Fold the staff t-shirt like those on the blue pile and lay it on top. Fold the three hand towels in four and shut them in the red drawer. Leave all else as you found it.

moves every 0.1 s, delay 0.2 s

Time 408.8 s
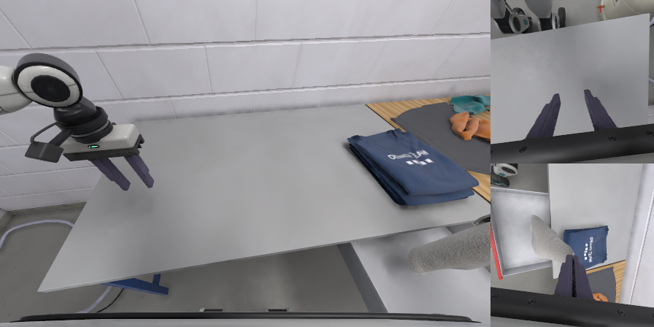C548 R640526285498588547498453588002e629514196 L430592314500600500401500485050e374522264 E500548

R470474518508494502500
R469475519509493502500
R468476519509493502500
R466478519509493502500
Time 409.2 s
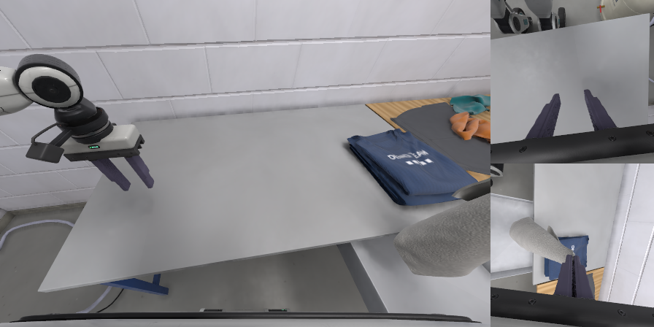C548 R625513293491581558490441580002e631511201 L430592314500600500401500485050e374522264 E500548

R465481519509493501500
R466484518509493502500
R466487518509493502500
R466490517509494502500
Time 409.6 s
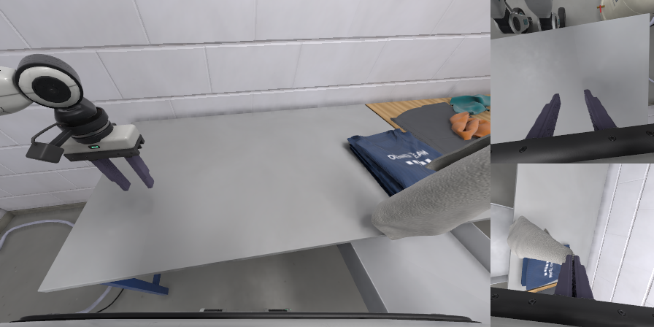C548 R612505300484574565484433572002e631509204 L430592314500600500401500485050e374522264 E500548

R467494517507494501500
R467497516505494501500
R467499516503494501500
R466499516502495501500
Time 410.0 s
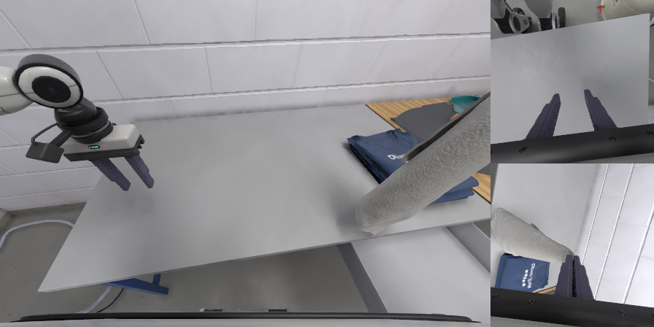C548 R595501309475565572479424562002e631507209 L430592314500600500401500485050e374522264 E500548

R466499516501495501500
R468499515501495501500
R480500509
hold
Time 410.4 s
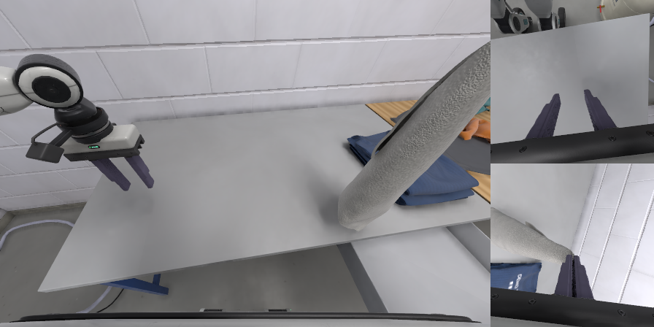C548 R582501315470564571475423559002e629501212 L430592314500600500401500485050e374522264 E500548

R500499500501499501500
R501499500
hold
hold
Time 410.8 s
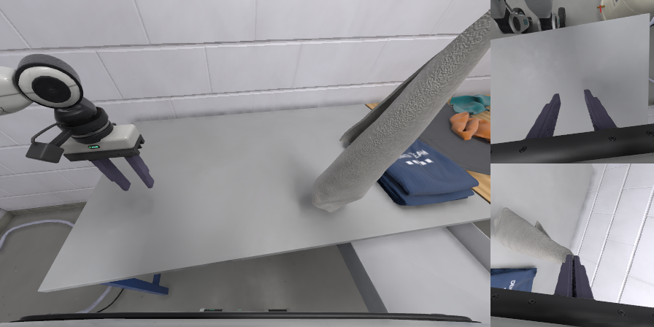C548 R577501317467563571475422557002e628499213 L430592314500600500401500485050e374522264 E500548

hold
hold
hold
hold
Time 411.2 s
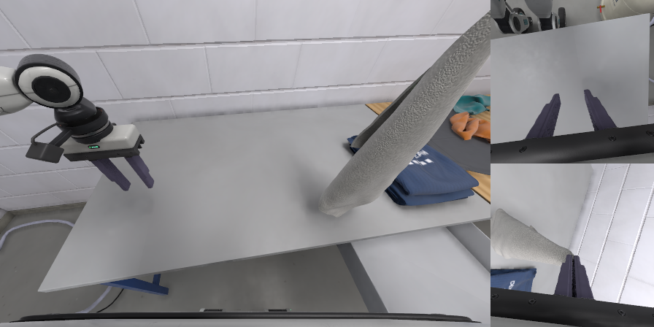C548 R577501317467563570475422557002e629499213 L430592314500600500401500485050e374522264 E500548

hold
hold
hold
hold
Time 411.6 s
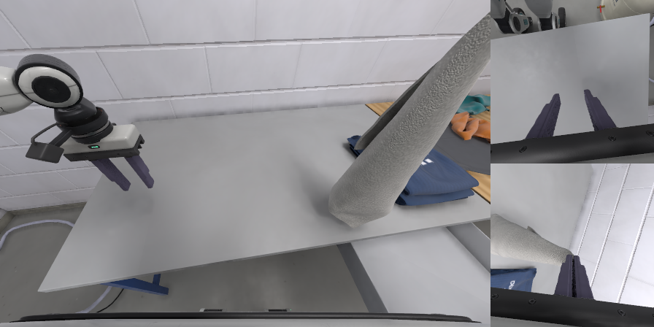C548 R577501317467563570475422558002e628499213 L430592314500600500401500485050e374522264 E500548

hold
hold
hold
hold
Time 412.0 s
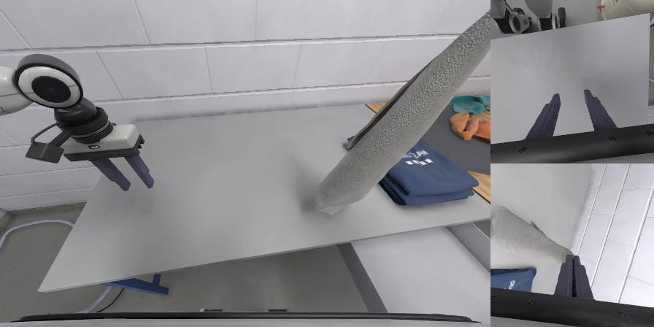C548 R577501317467563570475422558002e628499213 L430592314500600500401500485050e374522264 E500548

hold
hold
hold
hold
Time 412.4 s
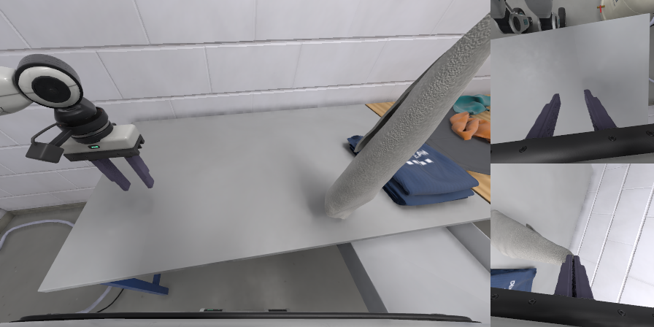C548 R577501317467563570475422558002e628499213 L430592314500600500401500485050e374522264 E500548

hold
hold
hold
hold
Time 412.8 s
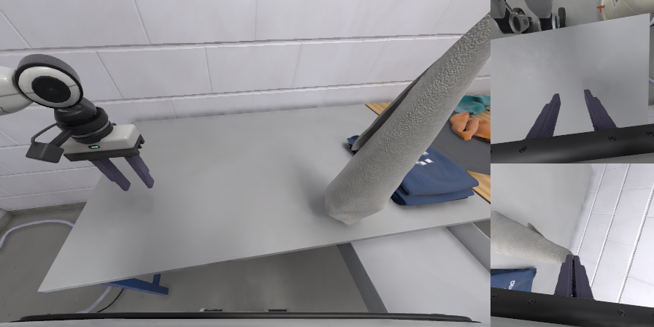C548 R577501317467563570475422558002e628499213 L430592314500600500401500485050e374522264 E500548

hold
hold
hold
hold
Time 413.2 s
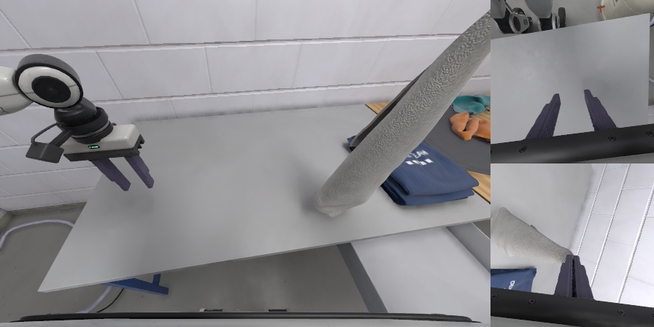C548 R577501317467563570475422558002e628499213 L430592314500600500401500485050e374522264 E500548

hold
hold
hold
hold
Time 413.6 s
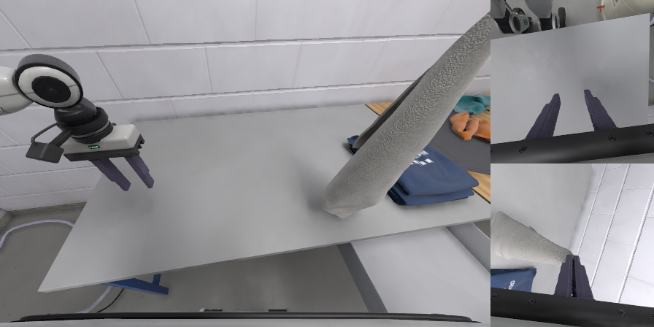C548 R577501317467563570475422558002e628499213 L430592314500600500401500485050e374522264 E500548

hold
hold
hold
hold
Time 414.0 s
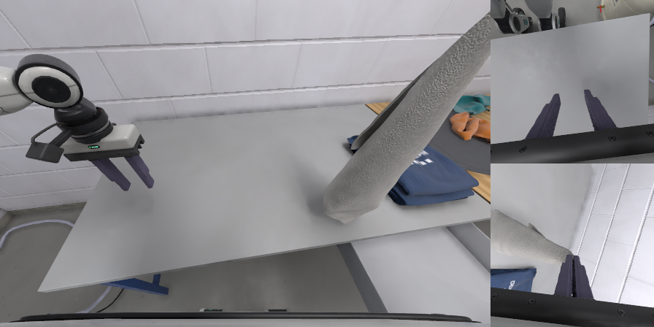C548 R577501317467563570475422558002e628499213 L430592314500600500401500485050e374522264 E500548

hold
hold
hold
hold
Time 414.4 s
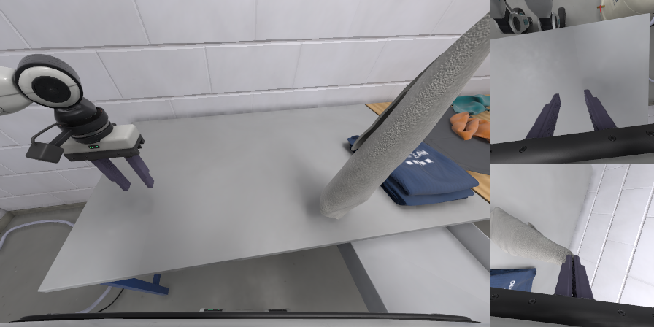C548 R577501317467563570475422558002e628499213 L430592314500600500401500485050e374522264 E500548

hold
hold
hold
hold
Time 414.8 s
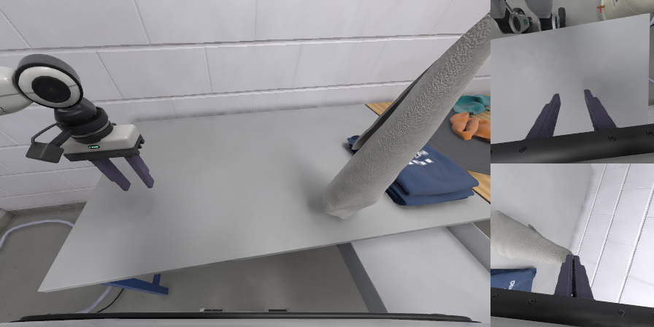C548 R577501317467563570475422558002e628499213 L430592314500600500401500485050e374522264 E500548

hold
hold
hold
hold
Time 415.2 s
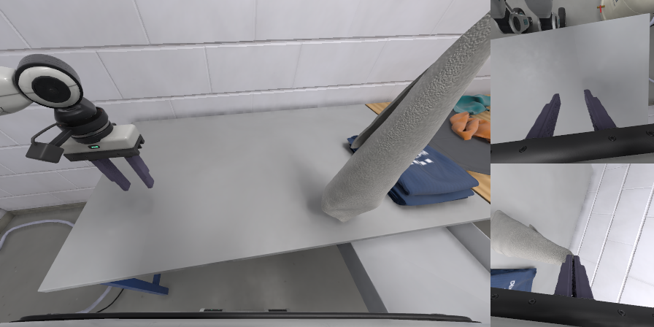C548 R577501317467563570475422558002e628499213 L430592314500600500401500485050e374522264 E500548

hold
hold
hold
hold
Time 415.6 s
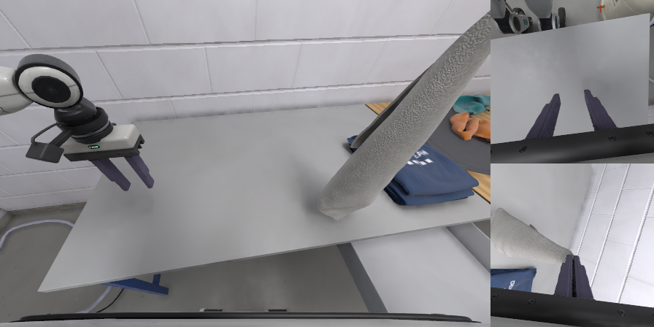C548 R577501317467563570475422558002e628499213 L430592314500600500401500485050e374522264 E500548

hold
hold
hold
hold
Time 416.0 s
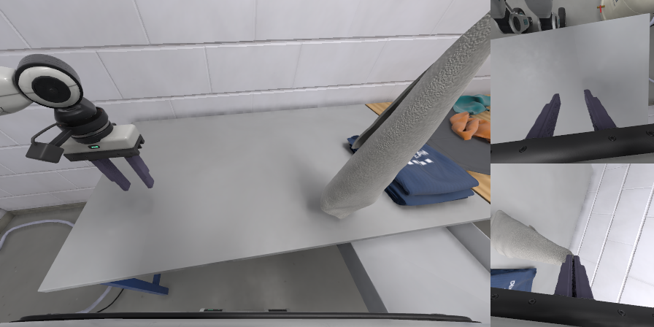C548 R577501317467563570475422558002e628499213 L430592314500600500401500485050e374522264 E500548

hold
hold
hold
hold
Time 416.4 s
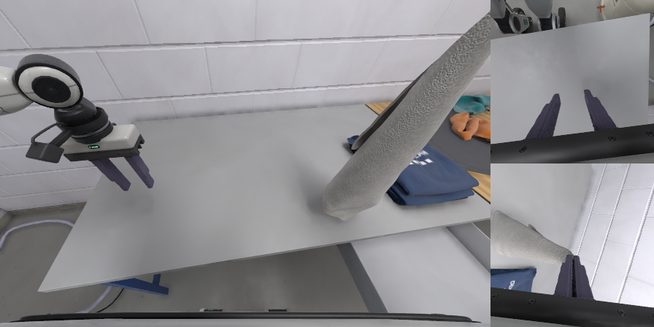C548 R577501317467563570475422558002e628499213 L430592314500600500401500485050e374522264 E500548

hold
hold
hold
hold
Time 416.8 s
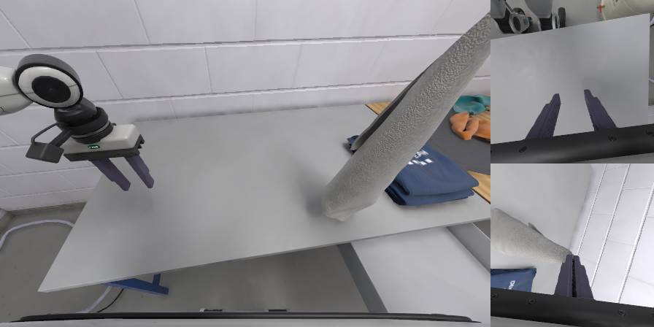C548 R577501317467563570475422558002e628499213 L430592314500600500401500485050e374522264 E500548

hold
hold
hold
hold
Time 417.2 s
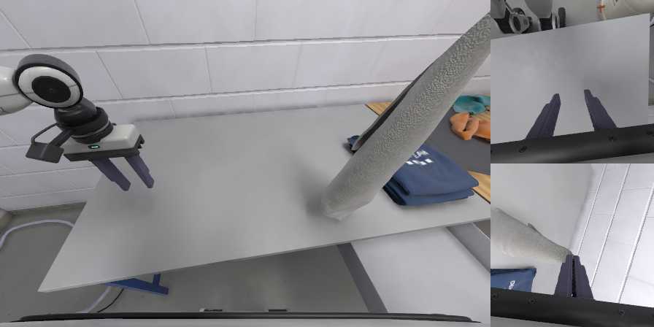C548 R577501317467563570475422558002e628499213 L430592314500600500401500485050e374522264 E500548

hold
hold
hold
hold
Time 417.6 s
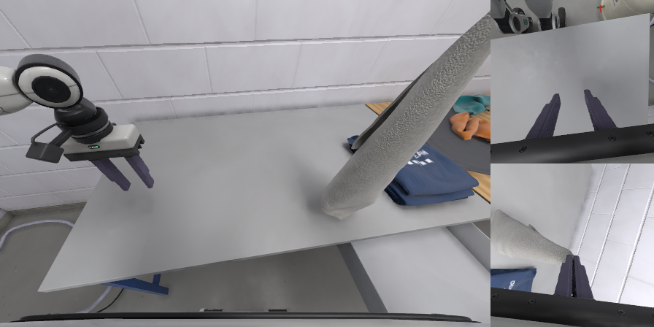C548 R577501317467563570475422558002e628499213 L430592314500600500401500485050e374522264 E500548

hold
hold
hold
hold
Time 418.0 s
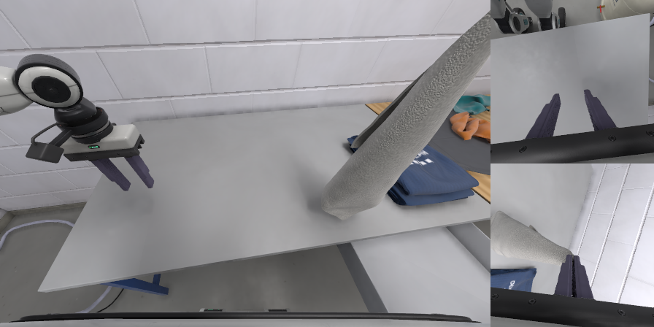C548 R577501317467563570475422558002e628499213 L430592314500600500401500485050e374522264 E500548

hold
hold
hold
hold
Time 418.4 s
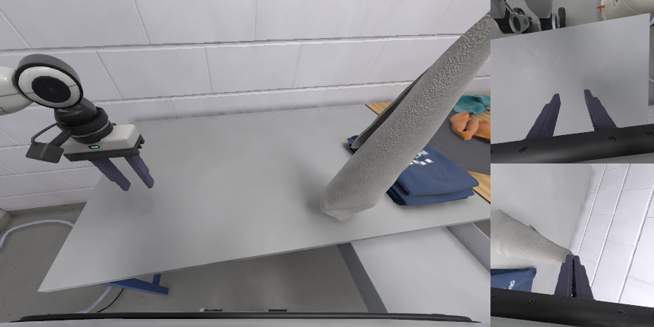C548 R577501317467563570475422558002e628499213 L430592314500600500401500485050e374522264 E500548

hold
hold
hold
hold
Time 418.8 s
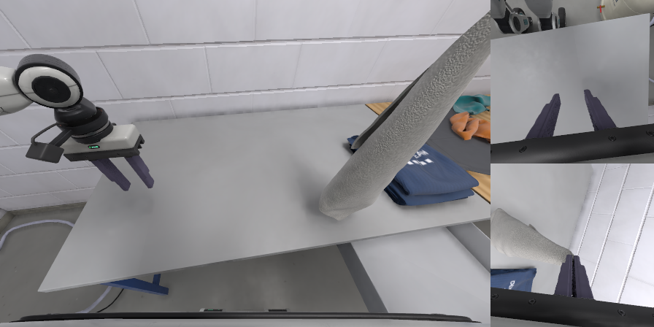C548 R577501317467563570475422558002e628499213 L430592314500600500401500485050e374522264 E500548

hold
hold
hold
hold
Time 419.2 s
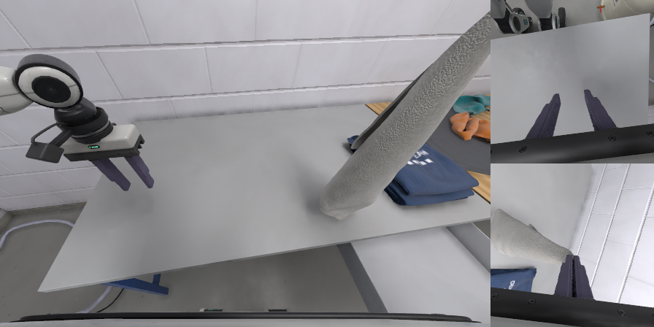C548 R577501317467563570475422558002e628499213 L430592314500600500401500485050e374522264 E500548

hold
hold
hold
hold
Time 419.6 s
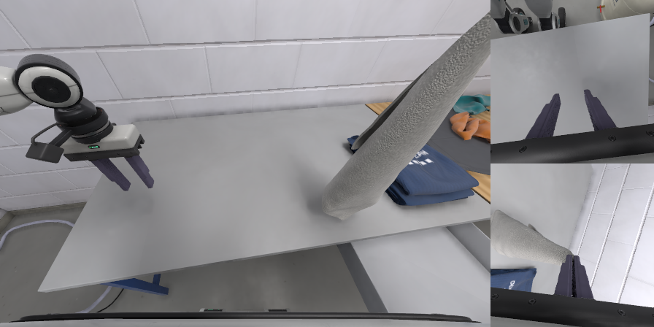C548 R577501317467563570475422558002e628499213 L430592314500600500401500485050e374522264 E500548

hold
Re494494492
Re485484483
Re480480478
Re477479479
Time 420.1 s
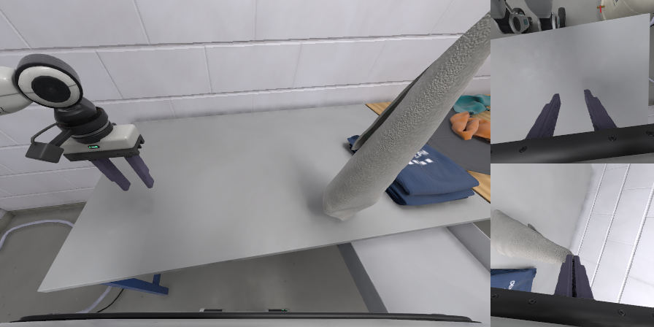C548 R577501317467563570475422558002e627497212 L430592314500600500401500485050e374522264 E500548

Re475479481
Re474479483
Re473480485
Re472481488
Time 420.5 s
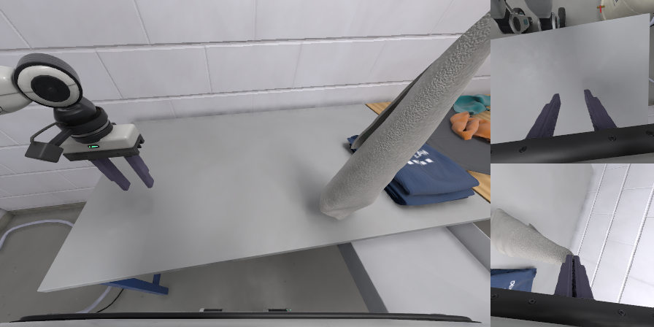C548 R577500317467563570475422558002e615486201 L430592314500600500401500485050e374522264 E500548

Re476485491
hold
hold
hold
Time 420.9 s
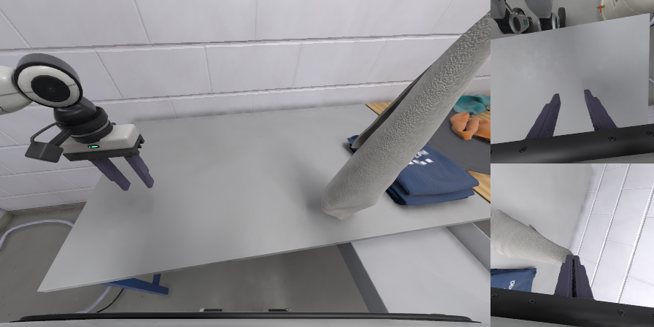C548 R577500317467563571475422557002e606479198 L430592314500600500401500485050e375522264 E500548

hold
hold
hold
hold
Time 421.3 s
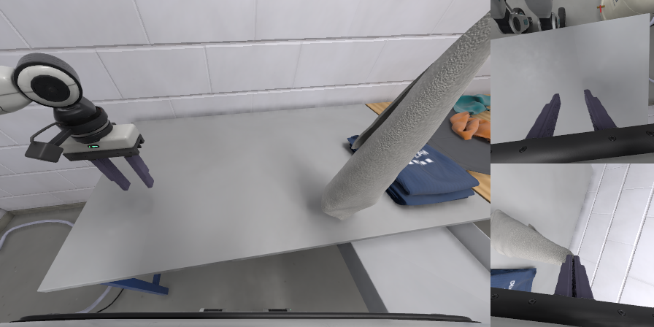C548 R577500317467563571475422557002e606479198 L430592314500600500401500485050e374522264 E500548

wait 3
R500500501
R497500506501499500500e505500506
R493500512e510501513
R488500519501498500500e514501522
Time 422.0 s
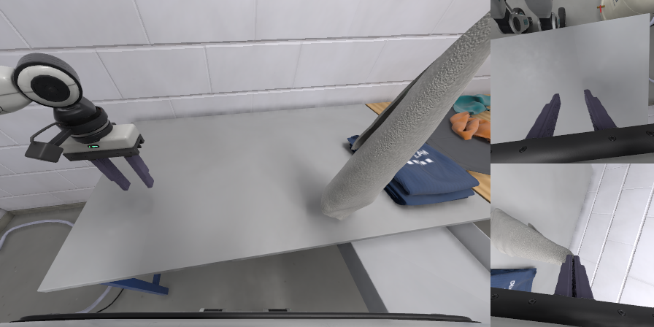C548 R577500318467563571474422557002e606479199 L430592314500600500401500485050e374522264 E500548

R485499523501497500500e516501529
R482499527502496500500e515500533
R479500529502496501500e512500536
R477499529502496501500e509500537
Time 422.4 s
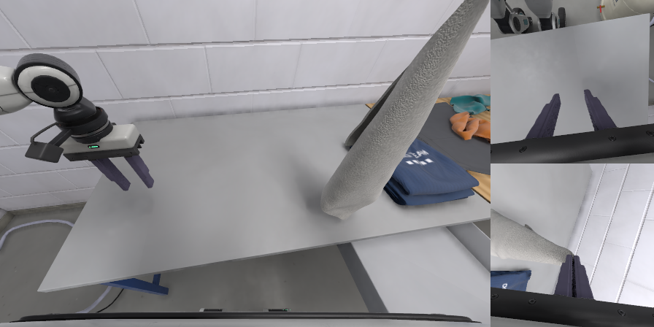C548 R572500325465563570473422556002e611479207 L430592314500600500401500485050e374522264 E500548

R476499528502496501500e507500536
R476499526502496501500e503499533
R476499524502496501500e500499531
R475499522502496501500e498499529
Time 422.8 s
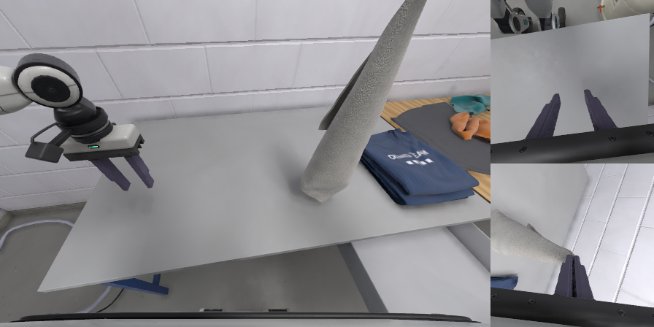C548 R562500337461561569470421553002e614479223 L430592314500600500401500485050e374522264 E500548

R474500520502496501500e497500528
R474500518502496501500e496501527
R473499517502496501500e495501526
R473500514502495500500e494501525
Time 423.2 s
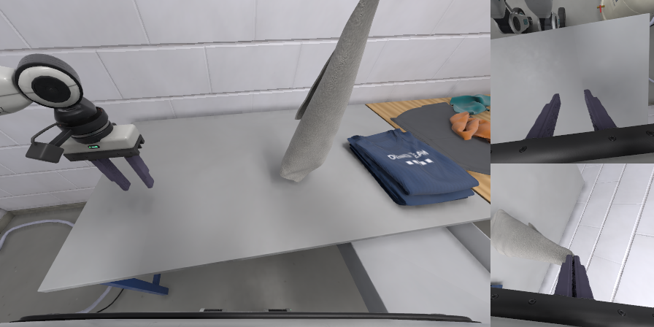C548 R551500347456560567467420550002e613478236 L430592314500600500401500485050e374522264 E500548

R472500512502495500500e494501524
R471500510502496501500e494502522
R470500508501496501500e493503522
R467501506501494501500e492503523
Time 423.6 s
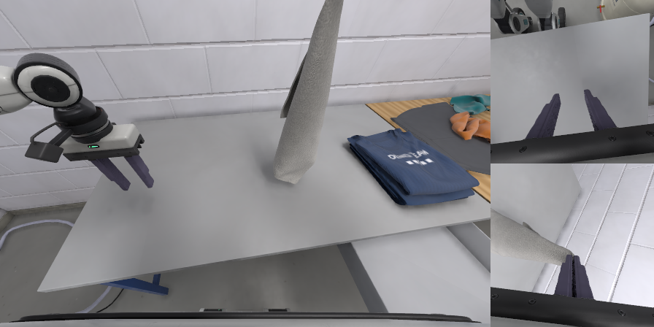C548 R539500354452558565464419546002e610478248 L430592314500600500401500485050e374522264 E500548

R464502505501492500500e490502523
R461505504500491500500e488504526
R459506503500491501500e487506527
R458508502501491501500e488508527
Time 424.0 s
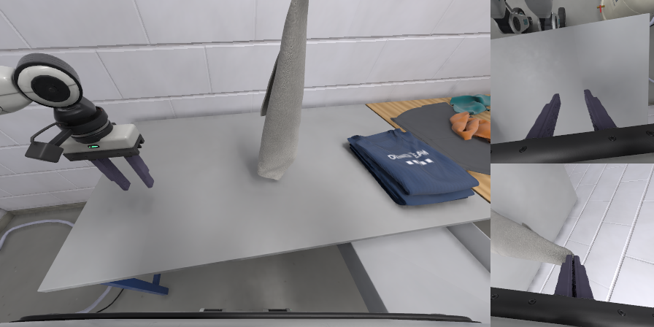C548 R524501357446558561461418542002e606479258 L430592314500600500401500485050e374522264 E500548

R460509500501491500500e491516532
R470508499500493500500e496523532
R479508498500494500500e500526529
R483507497501494501500e501535533
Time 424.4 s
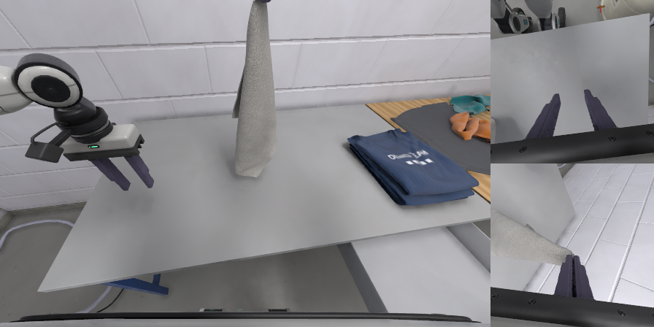C548 R504505357438558552455418536003e600486274 L430592314500600500401500485050e374522264 E500548

R487508496500495501500e501533527
R492511496499495500500e500517512
R497513492499496498500e502501499
R504517488498499497500e507496493
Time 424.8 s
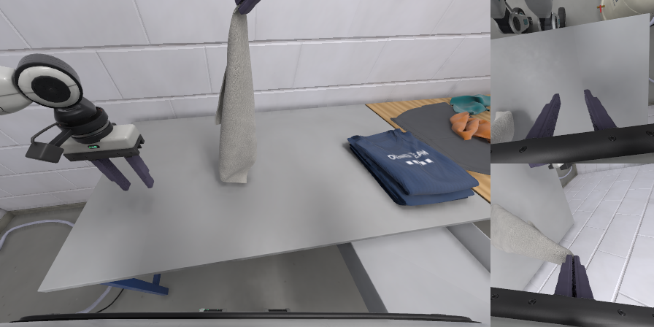C548 R498508356434558548453418533003e600496283 L430592314500600500401500485050e374522264 E500548

R513520486498501496500e513499490
R519523485497501496500
R522525483497501496500
R524526482497501496500
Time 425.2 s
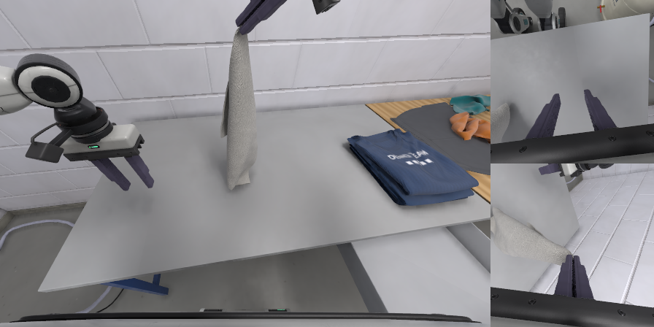C548 R500516352435561545449421534003e603497281 L430592314500600500401500485050e374522264 E500548

R526525481497501496500
R527524481497501496500e520503480
R526522481497501496500
R525520481497501496500
